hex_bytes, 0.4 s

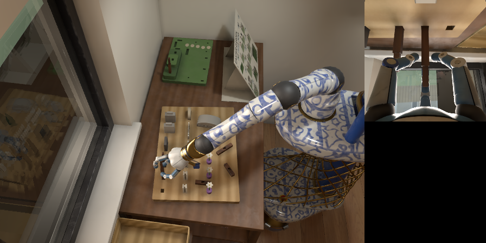R -127 1191 672, -69 72 2, -39 -35 -85, 31, tips 0 -24 147, 20 11 147, -20 12 147. Base. Camera 1299, -3 79 61, 100 4 0

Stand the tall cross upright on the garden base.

80A807804800800800CF28008348007D27E78008357E8800800800800
